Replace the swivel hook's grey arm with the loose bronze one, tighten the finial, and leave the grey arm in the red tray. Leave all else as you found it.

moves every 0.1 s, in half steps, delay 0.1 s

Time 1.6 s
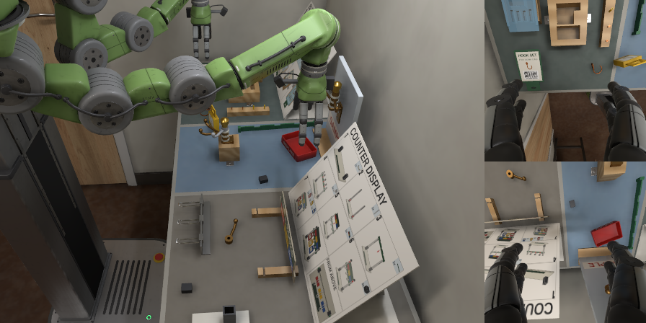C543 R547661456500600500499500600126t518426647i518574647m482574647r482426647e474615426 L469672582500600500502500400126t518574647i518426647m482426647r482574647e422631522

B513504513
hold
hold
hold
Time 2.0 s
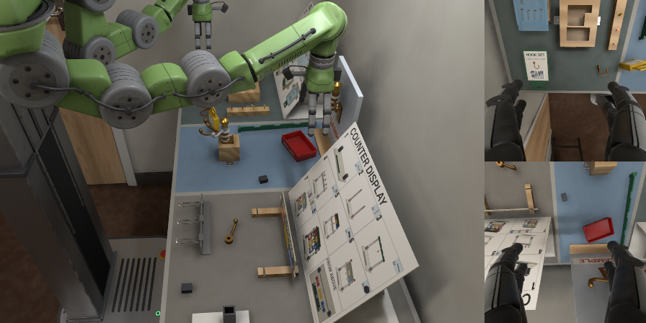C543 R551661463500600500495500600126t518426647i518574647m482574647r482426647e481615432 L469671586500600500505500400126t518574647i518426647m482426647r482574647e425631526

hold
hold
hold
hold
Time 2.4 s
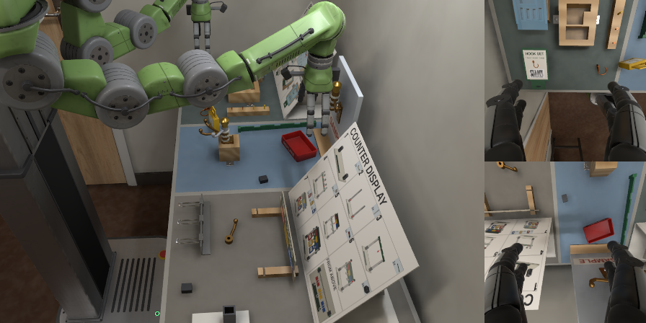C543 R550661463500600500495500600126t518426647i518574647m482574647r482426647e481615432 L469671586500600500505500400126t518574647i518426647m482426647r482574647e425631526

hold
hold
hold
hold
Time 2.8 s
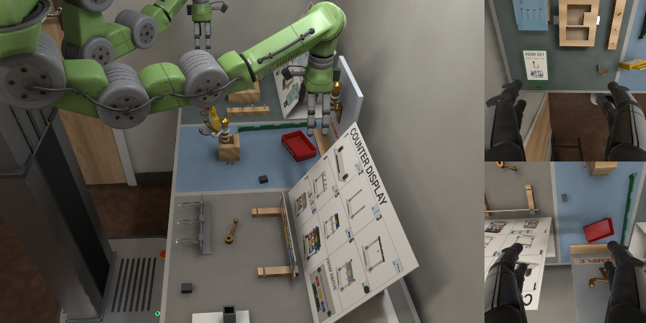C543 R550661463500600500495500600126t518426647i518574647m482574647r482426647e481615432 L469671586500600500505500400126t518574647i518426647m482426647r482574647e425631526

hold
hold
hold
hold
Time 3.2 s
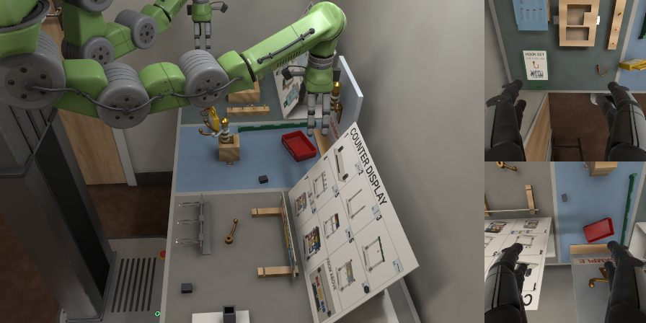C543 R550661463500600500495500600126t518426647i518574647m482574647r482426647e481615432 L469671586500600500505500400126t518574647i518426647m482426647r482574647e425631526

hold
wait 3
R484500503500508500500t500504500i500496500m500496500r500504500 L504500493500520500500t500496500i500504500m500504500r500496500
R467504510500520500500t500509500i500491500m500491500r500509500 L511500486500544500500t500490500i500510500m500510500r500490500
R445510518500534500500t500512500i500489500m500489500r500511500 L517500478500572500500t500488500i500512500m500512500r500488500
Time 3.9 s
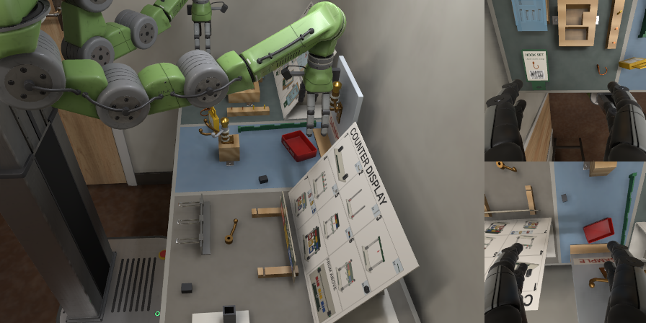C543 R549661463500600500498500600126t518427647i518573647m482573647r482427647e481616432 L469671585500600500499500400126t518573647i518427647m482427647r482573647e426632526

R424514526500548500500t500510500i500489500m500489500r500511500 L522502475500594500500t500490500i500511500m500511500r500489500
R406518534500560500500t500507500i500489500m500489500r500511500 L525502472500608500500t500493500i500511500m500511500r500489500
R397518539500566500500t500505500i500489500m500489500r500511500 L526502469500614500500t500495500i500511500m500511500r500489500
R391520542501568502500t500505500i500489500m500489500r500511500 L528502469500616500500t500495500i500511500m500511500r500489500
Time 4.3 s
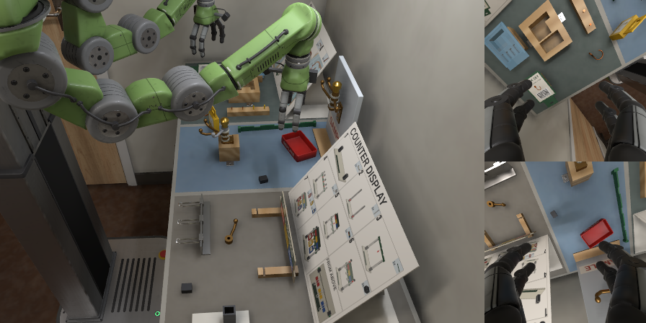C543 R535664469501600500531500595101t518441647i518558647m482558647r482442647e471627433 L474672581500600500439500421101t518559647i518442647m482442647r482558647e427635524

R391520542501568502500t500506500i500489500m500489500r500511500 L528504469500616500500t500494500i500511499m500511499r500489499
R393520540501566502500t500507500i500489500m500489500r500511500 L528504469500616500500t500493500i500511494m500511494r500489494
R399518538501562502500t500508500i500489500m500489500r500511500 L528502469498614501500t500492500i500512489m500512489r500488489
R412516534501552504500t500509500i500489500m500489500r500511500 L529502471498616501500t500491498i500513485m500513485r500487485
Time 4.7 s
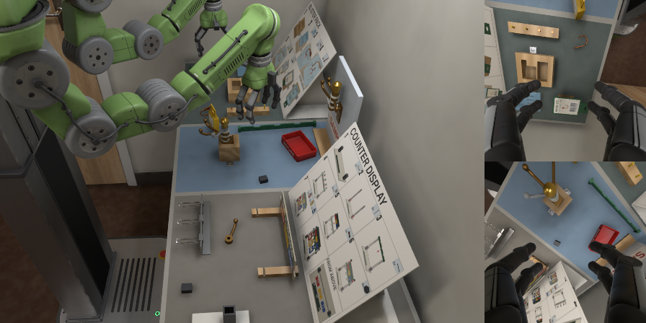C543 R513668479501600500572499569080t518448647i518545647m482545647r482455647e455635434 L480673575500600501400500495079t518552647i518456645m482456645r482544645e430639523

R429514527499542504500t500509500i500488500m500488500r500512500 L529502471499616498500t500491494i500511489m500511489r500489489
R449510519499530502500t500509500i500488500m500488500r500512500 L528504469499616498500t500491491i500510494m500510494r500490494
R466506512500520500500t500510500i500494500m500494500r500506500 L528502469500616500500t500491489i500503499m500503499r500497499
R483500505t500512499i500495499m500495499r500505499 L528502469500616500500t500489489i500504500m500504500r500496500
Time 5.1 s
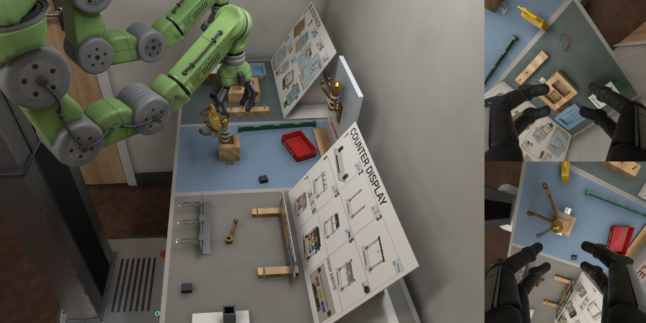C543 R497671485500600500590500543055t518459647i518531647m482531647r482469647e446637435 L487674569500600500431500572052t518540641i518472631m482472631r482528631e432640521

R494500500501504502500i500498499m500498499r500502499 L526502469500616500500t500490493i500503500m500503500r500497500
Rt500509498i500483496m500483496r500517496 L526502469500616500500t500495499i500501500m500501500r500499500
Rt500501500i500499500m500499500r500501500e491464490 L529502471500614500500t500498500i500510496m500510496r500490496e505474488
Rt500504499i500496499m500496499r500504499 L529504471499616498500t500497499i500501500m500501500r500499500e502462487
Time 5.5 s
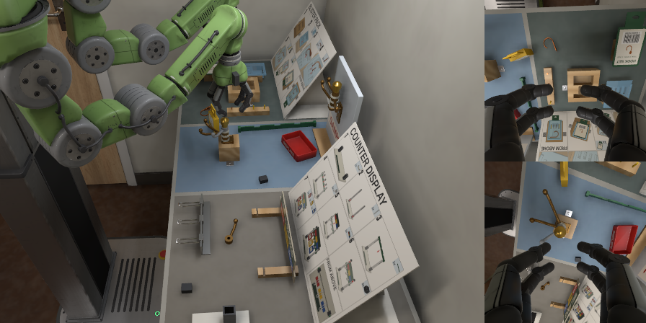C543 R496672486500600500593500538036t518472646i518524646m482524646r482476646e445637435 L493675562500600500510500599037t518528631i518475631m482475631r482525631e435640520

Rt500501501i500507502m500507502r500493502 L527502471499616498500t500494497i500506498m500506498r500494498e507480490
L526502469499616498500t500497499i500496502m500496502r500504502e512496492
Ri500504501m500504501r500496501 L526502469500614500500e515500494
L525500472502604499500e515504496
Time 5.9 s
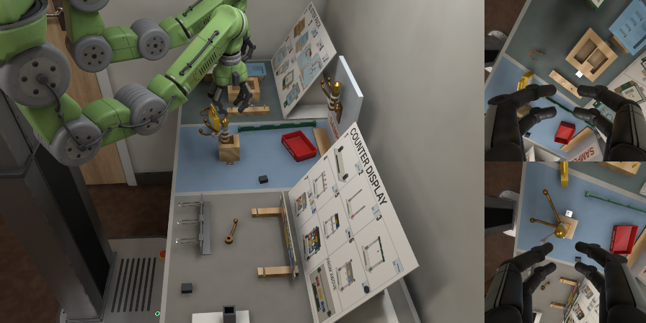C543 R495672486500600500592500538034t518474646i518524646m482524646r482476646e445637435 L499676556500600500582501558027t518523630i518480629m482480629r482520629e436635517

L522502475499592498500
R497498497 L515500481499568498500
L509498489499544498500
L502500493500522500500
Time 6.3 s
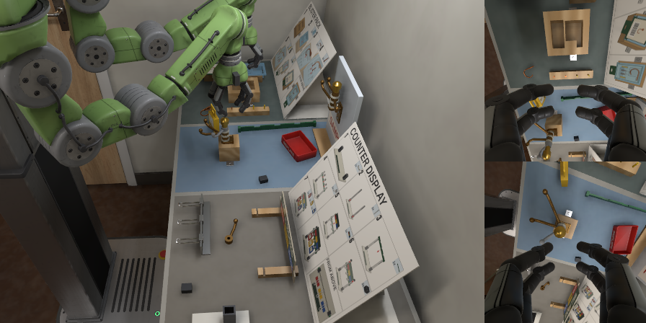C543 R496672486500600500592500538035t518474646i518526647m482526647r482474647e445637435 L505677551500600500600500495032t518524630i518476631m482476631r482524631e439637516

L499498496
hold
hold
hold
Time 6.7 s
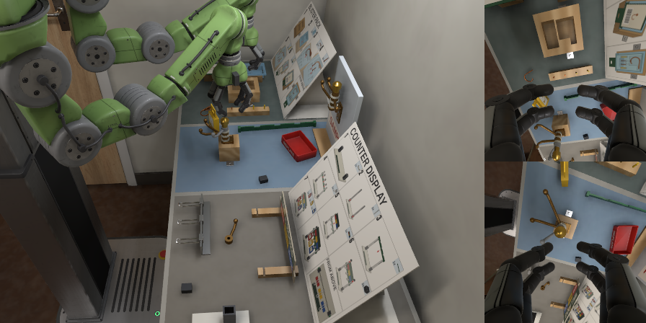C543 R495672486500600500592500538035t518474647i518526647m482526647r482474647e445637435 L505677551500600500599500485032t518524630i518476631m482476631r482524631e440637516

hold
R497496497
L495496497
R497498497
hold
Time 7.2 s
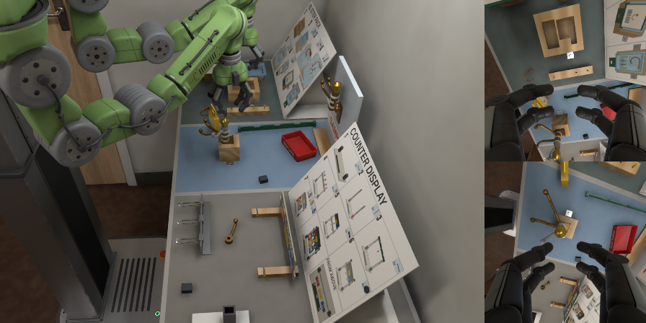C543 R495671486500600500592500538035t518474646i518526647m482526647r482474647e445637435 L505677551500600500599500485032t518524630i518476631m482476631r482524631e440637516

Re491468490
hold
R496506499
R492518500500502500500e495510497
R487530500500506500500e490516495
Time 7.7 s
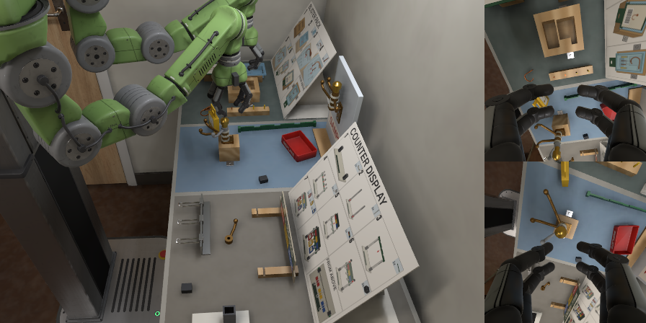C543 R495673486500600500593500538035t518474647i518526647m482526647r482474647e444637434 L505677551500600500599500485032t518524630i518476631m482476631r482524631e440637516

R484542501500508500500e487522491
R484548503500508500500
R488546501
R494538500501502498500
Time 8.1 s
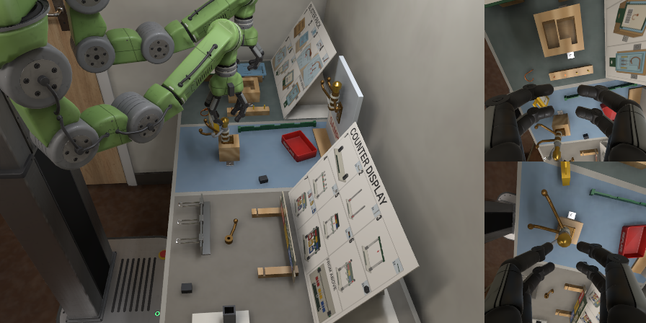C543 R492682487499600500594501533035t518474647i518526647m482526647r482474647e442642433 L505677551500600500599500485032t518524630i518476631m482476631r482524631e440637516

R496530499 L499498498
R498520499t500505500i500494500m500494500r500506500
Rt500511500i500489500m500489500r500511500
Rt500512500i500488500m500488500r500512500
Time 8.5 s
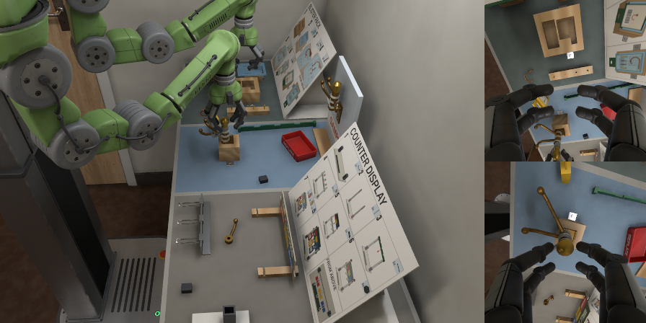C543 R492688487500600500595500533030t518477647i518523647m482523647r482477647e441647433 L505677551500600500599500485032t518524630i518476631m482476631r482524631e440637516

Rt500503499i500495498m500495498r500505498
Rt500513493i500479490m500482491r500517491
Rt500524487i500464479m500470482r500530482
Rt500530484i500459475m500467479r500533479
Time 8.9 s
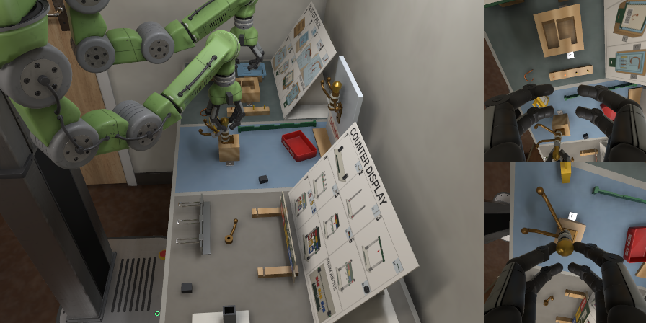C543 R492688487500600500595500533020t518481646i518518646m482505641r482494641e441647433 L505677551500600500599500485032t518524630i518476631m482476631r482524631e440637516

Rm500475484r500525484
R499496498500492500500t500530484i500458475m500474483r500527483
R502496499500476500500
R505496503500448500500
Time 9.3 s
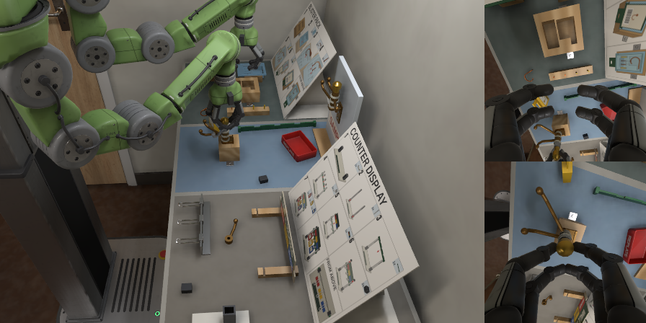C543 R492688487500600500593500537020t519482646i518518646m482505641r482495641e441647433 L505677551500600500599500485032t518524630i518476631m482476631r482524631e440637516

R508496506500416500500
R509496510502396499500
R506496513502388499500
R504496513500386500500
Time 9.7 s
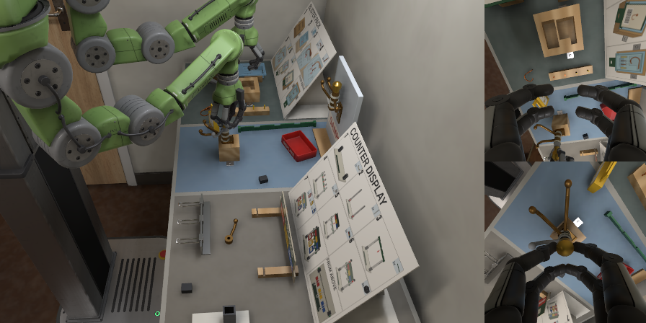C543 R494688489500600500554500584020t519482646i518518646m482505641r482495641e442644434 L505677551500600500599500485032t518524630i518476631m482476631r482524631e440637516

R500496515500388500500e507470510 Le502502501
R498496515500388500500
R494496514500388500500
R491496511500388500500
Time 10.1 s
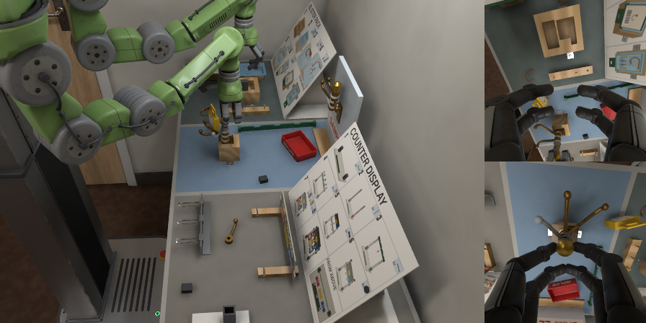C543 R495688493500600500474500596020t519482646i518518646m482505641r482495641e443639436 L505677551500600500599500485032t518524630i518476631m482476631r482524631e440637516

R488496510502388499500
R486496508500388500500
R483496507500390500500
R482496503500390500500
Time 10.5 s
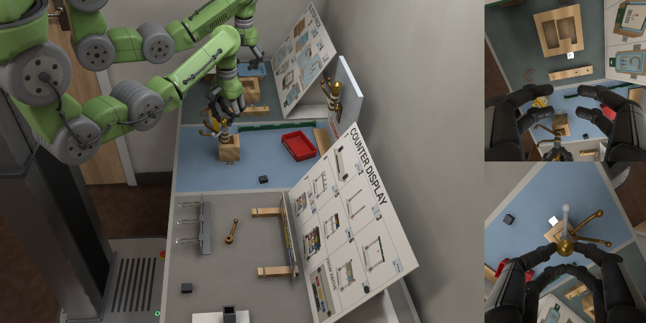C543 R492688495500600500411500546020t519482646i518518646m482505641r482495641e442636437 L505677551500600500599500485032t518524630i518476631m482476631r482524631e440637516

R481496499500388500500
R480496495500388500500
R481496493500390500500
R483496490500388500500
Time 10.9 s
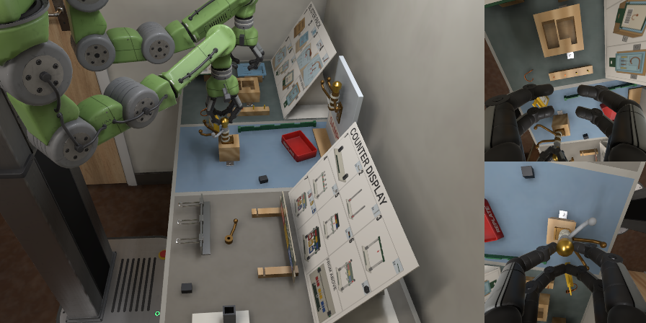C543 R489688495500600500406500466020t519482646i518518646m482505641r482495641e440633436 L505677551500600500599500485032t518524630i518476631m482476631r482524631e440637516

R486496487499388498500
R487496485499388498500
R491496482500388500500
R494496481500388500500
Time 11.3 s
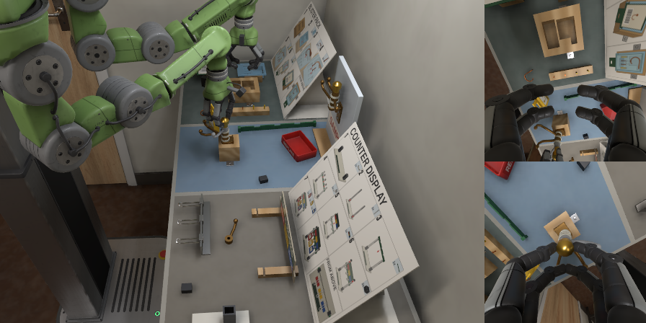C543 R486688493500600500461500408020t519482646i518518646m482505641r482495641e437631433 L505677551500600500599500485032t518524630i518476631m482476631r482524631e440637516

R499496482500390500500e497498490
R501496481500390500500e500506492
R505496482499388498500e500506494
R506496486499400498500e503502495
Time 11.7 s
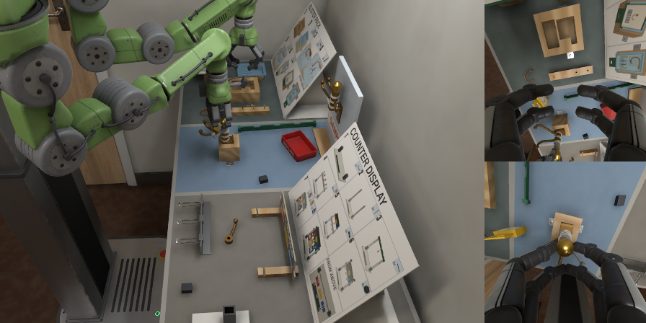C543 R486688489500600500541500409020t519482646i518518646m482505641r482495641e436630431 L505677551500600500599500485032t518524630i518476631m482476631r482524631e440637516

R505496490500420500500e503498497
R504496493500448500500t500516494i500476490m500486493r500514493
R501496496t500499500i500499500m500499500r500501500
R498496499502510499500i500501500m500501500r500499500
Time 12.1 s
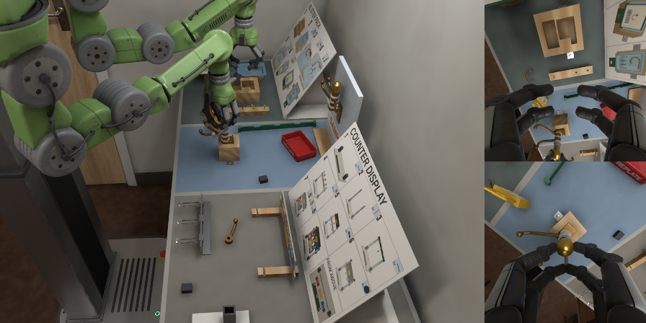C543 R488688488500600500580500440021t519482646i518518646m482505641r482495641e437630430 L505677551500600500599500485032t518524630i518476631m482476631r482524631e440637516

R494498502502536499500t500499500i500501500
R491498505500564500500t500499499i500501499m500501499r500499499
R488498510500594500500t500498500i500502500m500502500r500498500
R490500515500614500500t500497500i500503500m500503500r500497500
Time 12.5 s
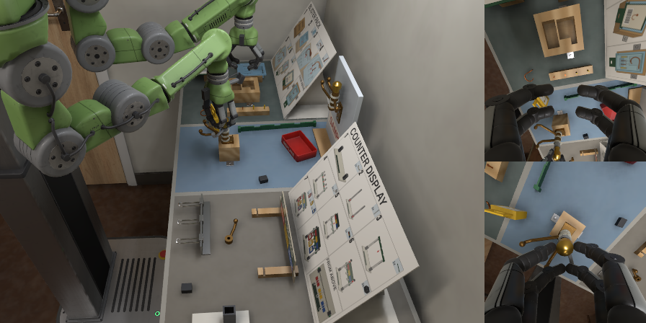C543 R487687489500600500555500417026t519479646i518521646m482508641r482493641e436631430 L505677551500600500599500485032t518524630i518476631m482476631r482524631e440637516

R494500516500620500500t500499500m500502500
R498500515500620500500m500505501r500495501
R502498514500618500500m500509503r500490503
R506498513502618499500t500499501m500511504r500489504
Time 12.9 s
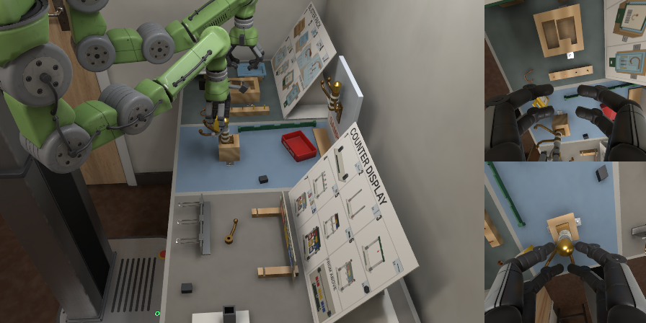C543 R486688493500600500461500408030t519477646i518523647m482513643r482487643e438636434 L505677551500600500599500485032t518524630i518476631m482476631r482524631e440637516

R508498512502620499500m500509503r500491503
R511498509500620500500m500506502r500494502
R514498506500620500500
R515500502500618500500m500502501r500498501
